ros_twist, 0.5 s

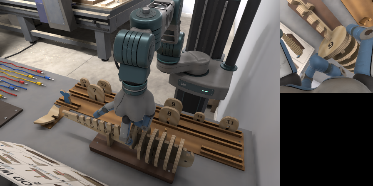R 649 -38 155, 1 0 -100, -9 100 0, 84, tips 0 -126 136, 71 0 158, 0 -23 98, -31 0 160. Base. Camera 950 130 578, -69 -35 -63, -47 88 3

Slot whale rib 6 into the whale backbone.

twist: {linear: {x: 0.000, y: -0.001, z: -0.075}, angular: {x: 0.00, y: 0.00, z: 0.00}}
gripper: {position: 0.084}
thumb: {thumb_x: 0.000, thumb_y: 0.000, thumb_z: 0.000}
index: {index_x: 0.000, index_y: 0.000, index_z: 0.000}
middle: {middle_x: 0.000, middle_y: 0.000, middle_z: 0.000}
ring: {ring_x: 0.000, ring_y: 0.000, ring_z: 0.000}
cmd_vel: {linear: {x: 0.000, y: 0.000}, angular: {z: 0.000}}
